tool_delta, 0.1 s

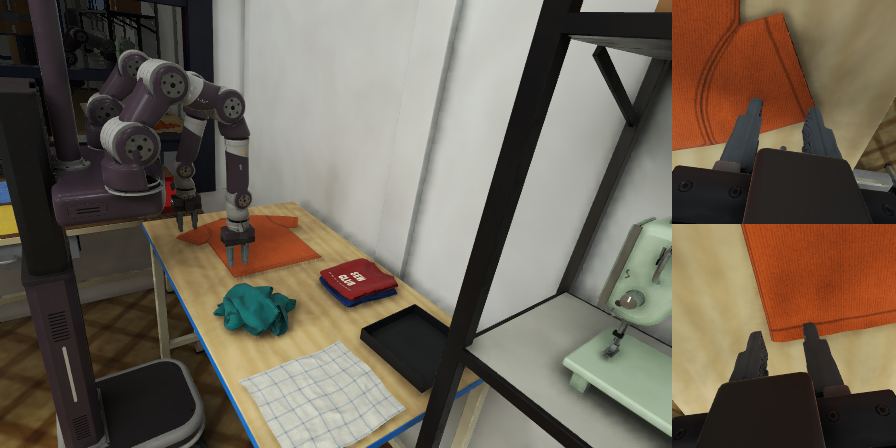R -247 664 1102, -1 100 0, 83 1 56, 36. L -479 663 1314, 1 100 0, -83 1 -56, 40. Base. Camera 711, 5 41 91, 99 -11 0

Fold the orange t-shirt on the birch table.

R501501511500500500497 L500500511 B500500500
